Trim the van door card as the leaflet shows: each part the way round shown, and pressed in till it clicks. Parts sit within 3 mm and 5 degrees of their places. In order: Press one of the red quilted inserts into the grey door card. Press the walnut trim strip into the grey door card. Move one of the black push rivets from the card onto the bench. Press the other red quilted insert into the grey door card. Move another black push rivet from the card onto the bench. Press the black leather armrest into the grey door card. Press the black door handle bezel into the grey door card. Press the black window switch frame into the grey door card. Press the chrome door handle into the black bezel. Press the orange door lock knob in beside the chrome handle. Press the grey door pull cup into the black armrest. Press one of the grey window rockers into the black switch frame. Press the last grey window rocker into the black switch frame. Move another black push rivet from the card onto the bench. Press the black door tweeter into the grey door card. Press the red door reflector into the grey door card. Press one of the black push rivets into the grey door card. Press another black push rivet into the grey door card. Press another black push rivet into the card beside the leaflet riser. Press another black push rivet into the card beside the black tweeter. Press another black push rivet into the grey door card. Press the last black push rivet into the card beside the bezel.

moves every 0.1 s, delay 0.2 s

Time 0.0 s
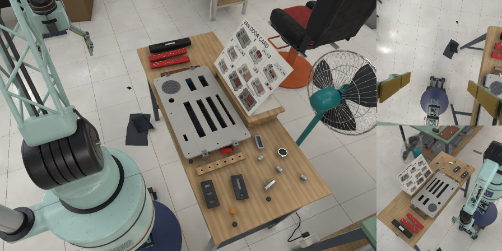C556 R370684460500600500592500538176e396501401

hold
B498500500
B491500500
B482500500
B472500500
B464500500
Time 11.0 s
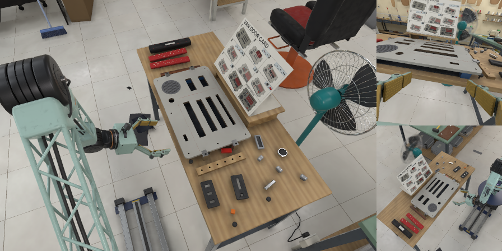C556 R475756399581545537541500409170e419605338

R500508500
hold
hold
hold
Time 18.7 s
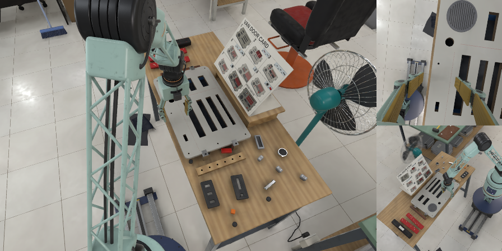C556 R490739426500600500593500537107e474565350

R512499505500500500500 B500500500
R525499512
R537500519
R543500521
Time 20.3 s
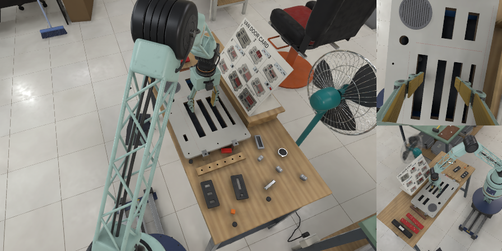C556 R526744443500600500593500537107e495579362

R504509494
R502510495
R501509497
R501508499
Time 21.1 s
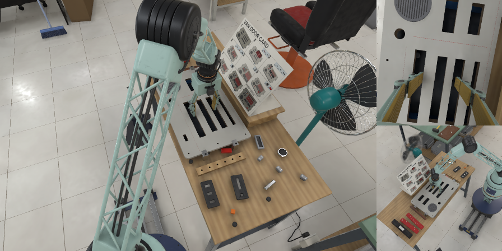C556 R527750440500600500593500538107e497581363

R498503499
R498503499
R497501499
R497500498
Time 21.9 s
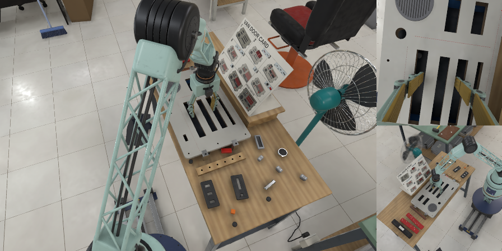C556 R525750440500600500593500538107e496581363

R501497500
R501493501
R502489501
R502488501
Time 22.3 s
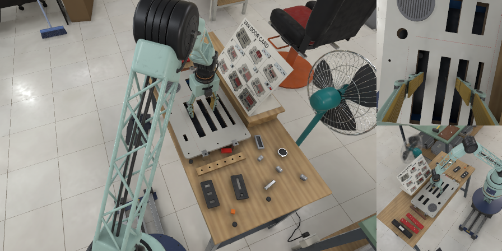C556 R525749440500600500593500538107e496580362

R501489500
R500491500
R500495500
hold
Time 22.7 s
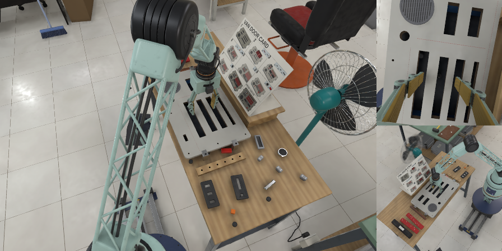C556 R526744440500600500593500538107e495578360

hold
R495491507500498500460
R488483516500495500460
R477484527500488500460
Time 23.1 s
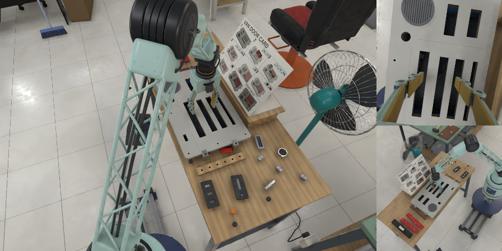C556 R525743440500600500592500538107e494578360

R469492536500482500460
R465498541500479500460
R465500543500476500472
R465501542501474500500
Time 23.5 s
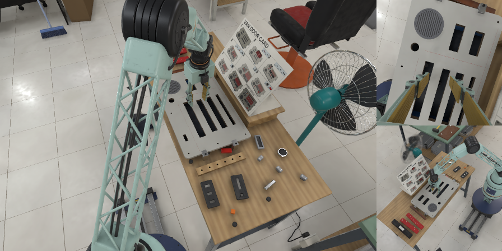C556 R513737455500600499580500560049e487581366

R465501542501473501500
R465500542502473501500
R465502543502472501500
R464501541502472501500
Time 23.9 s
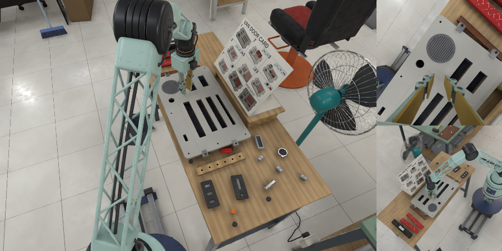C556 R497738473501600498550501587036e478590377

R465501542501472501500
R465501542501473501500
R465501542502474501500
R465502542502476501500
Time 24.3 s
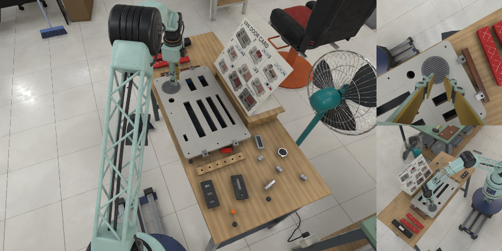C556 R484737489501600498515502599036e470601388

R465502542502478501500
R469506538502481501500
R475509531503486501500
R486514519503493500500
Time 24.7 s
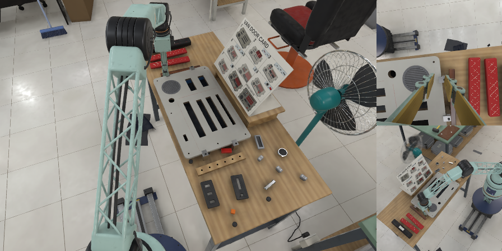C556 R468738507500600498479502598036e462617398

R494516508502498500500
R498510502
hold
R501499500501500501500
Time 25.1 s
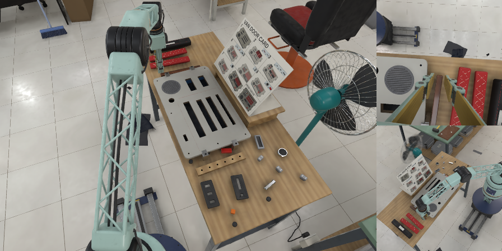C556 R463743514501600499470501595036e459624402

hold
hold
R498510500
R498519500
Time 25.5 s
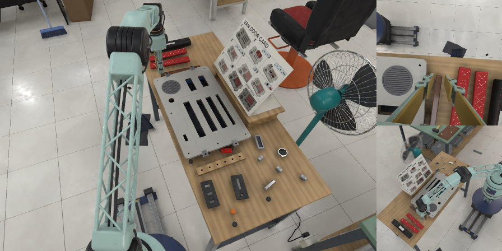C556 R463744514500600500470500595036e460623402

R499523501
R500519501
R500514500501499500500
R500509499
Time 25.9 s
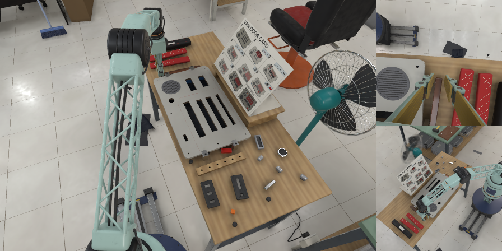C556 R462751514500600499470501595036e460627404

R500503500
R500502501
hold
R500500500500500500478
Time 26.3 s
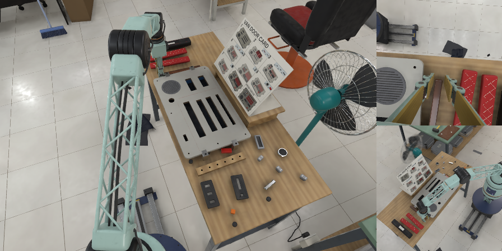C556 R462754514500600500469500595036e460627404

hold
hold
hold
hold
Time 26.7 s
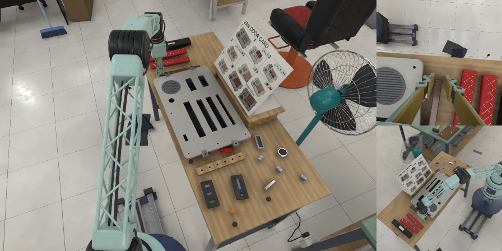C556 R462755514500600500469500595025e460627404

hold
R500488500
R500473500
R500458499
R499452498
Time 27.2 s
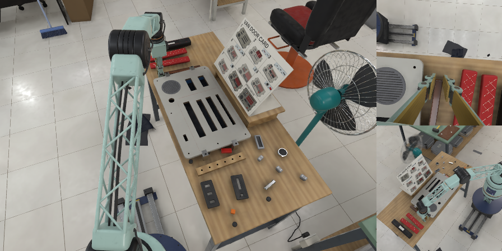C556 R462751514500600500469500595025e460625403

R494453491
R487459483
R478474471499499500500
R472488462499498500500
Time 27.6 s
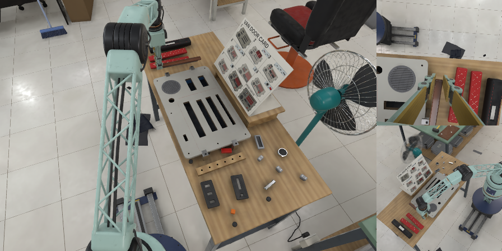C556 R461732511500600501469499595025e458612396

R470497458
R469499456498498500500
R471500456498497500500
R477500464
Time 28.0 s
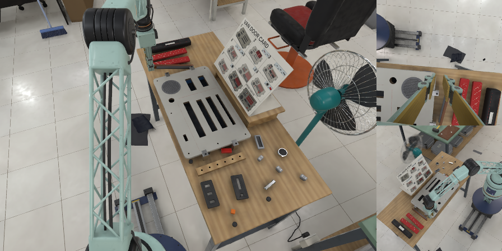C556 R447727492500600502466498594014e451595383

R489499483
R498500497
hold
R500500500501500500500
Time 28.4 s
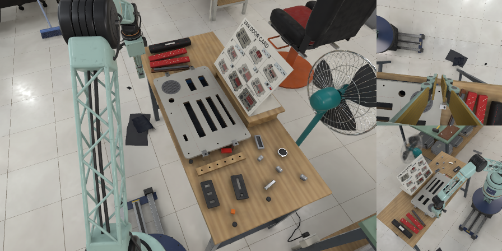C556 R441727483501600502465498594014e448588377

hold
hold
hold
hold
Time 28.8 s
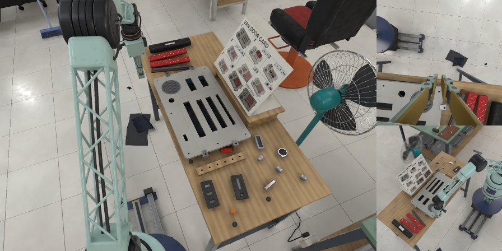C556 R441727483501600503465498594014e448587376

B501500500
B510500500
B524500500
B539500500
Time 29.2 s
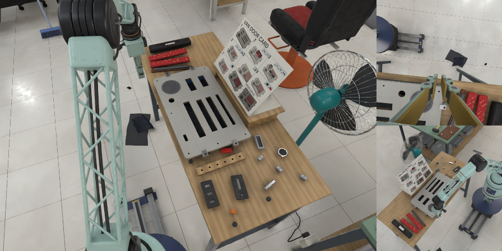C556 R441727483500600502465498594014e447587378

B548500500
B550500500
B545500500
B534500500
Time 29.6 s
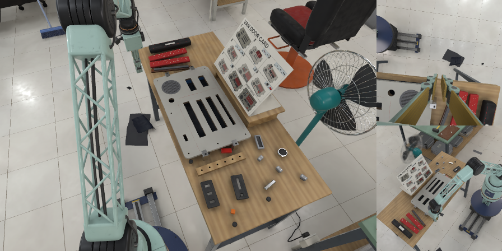C556 R434727499500600503465498594014e440587395

B518500500
hold
hold
hold
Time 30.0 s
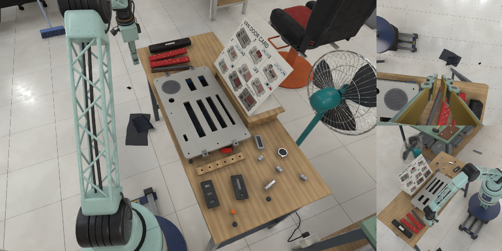C556 R430727511501600501465499594014e436588405

hold
hold
R511500507499500500540
R522500515498501499540
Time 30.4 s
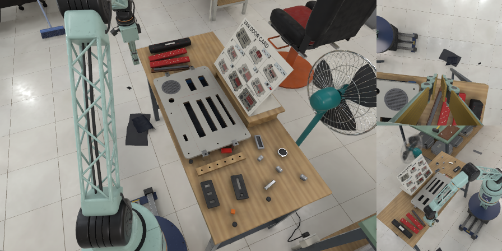C556 R430727510501600502465498594014e437588404

R534501522498501500540
R540501526499501500540
R545501529500501500536
R544502529501502500500
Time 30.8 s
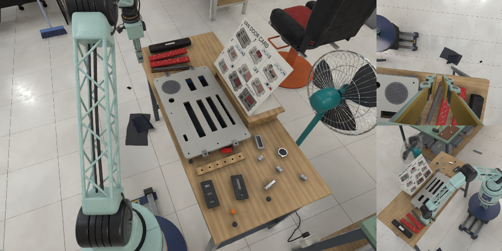C556 R441726518501600500466501594031e443595411

R545501529501502500500
R545501529
R544504529501501500500
R544507528501502500500
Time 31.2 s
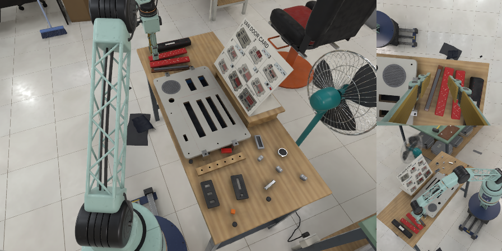C556 R460726530500600499468501595060e454608420

R543513528
R540519527502501499500
R530525521502501499500
R520529514
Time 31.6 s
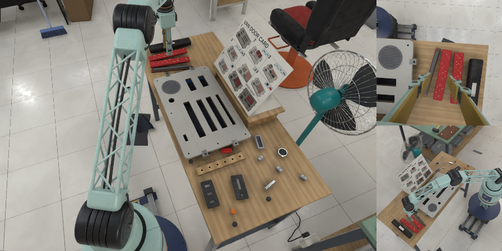C556 R479730542499600498469501595060e465626430

R510526507
R503520503
R500509501
hold
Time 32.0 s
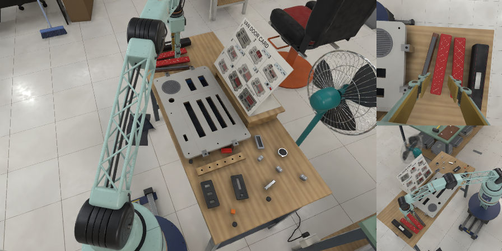C556 R486741547499600499470501595060e468636433

hold
hold
R494506497500503500497
R489511495500505500500
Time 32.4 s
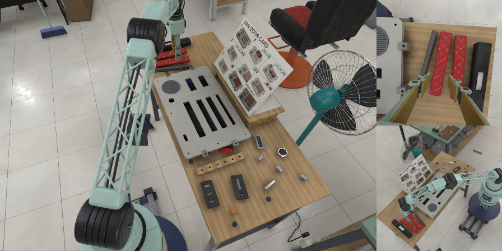C556 R486742548500600500470500595060e468635433

R491518497
R496521499
R500520500
R500514499
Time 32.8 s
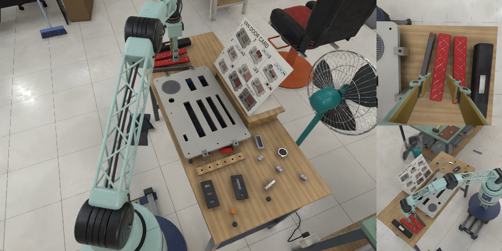C556 R483748546500600500475500597057e466635433

R500507500
hold
R500500500
R501500500500500500478
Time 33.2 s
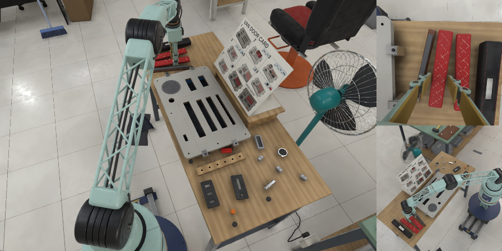C556 R483754546500600500474500597057e466636434

hold
hold
hold
hold
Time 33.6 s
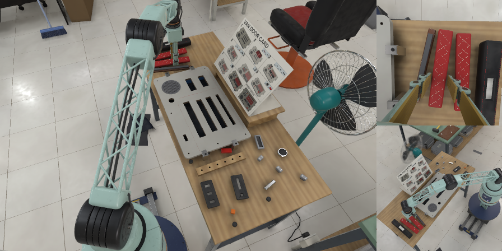C556 R483754546500600500474500597047e467636434

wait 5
R500487500
R501472498500501500500
R506461488500503500500
R512461477500505500500
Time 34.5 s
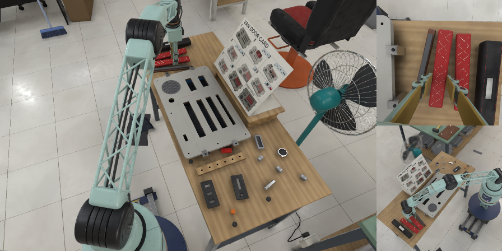C556 R483750546500600500475500597047e466633433

R519469465500509500500
R523479457499513500500
R525490453498515501500
R526494451497516501500
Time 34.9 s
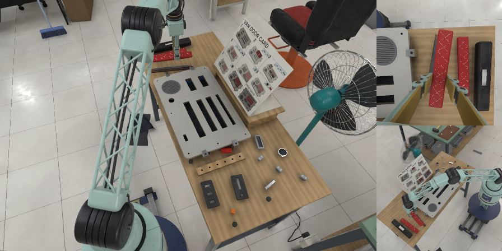C556 R489736535501600502485498599047e470612421

R527497451498517500500
R526498452498518500500
R526499452498519500500
R525499454497519500500
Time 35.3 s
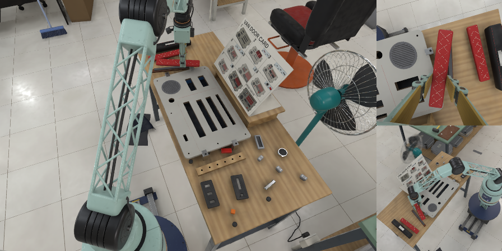C556 R501734514500600502511498599047e476595407

R525500455497518500500
R524500456498518500500
R525500455498519500500
R525499455498519500500
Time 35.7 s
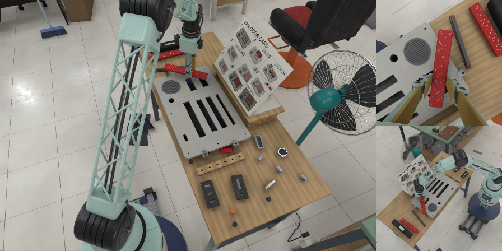C556 R513734491500600502542498591047e482585396

R525499455498519500500
R525499455498518500500
R525499453498518500500
R526500453498518500500
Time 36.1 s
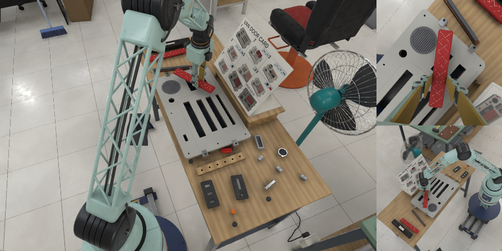C556 R523734474500600502563499577047e487576384

R526500452498518500500
R527499452498517500500
R526499452498516500500
R526501453498514500500
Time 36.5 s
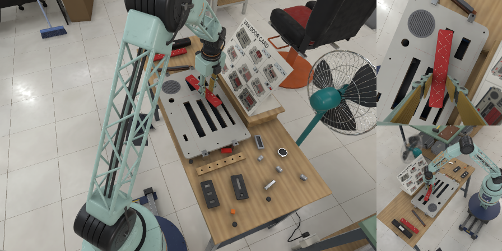C556 R534734453500600502582499557047e493570372

R523506459498511499500
R519510467498509499500
R511514481
R504516494
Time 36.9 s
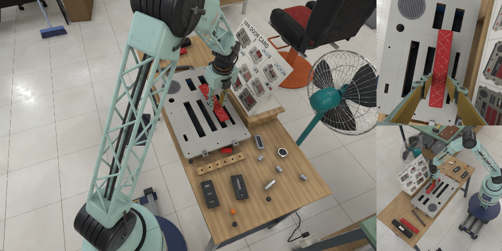C556 R545735434499600502592500540047e499566363

R500511500
hold
hold
hold
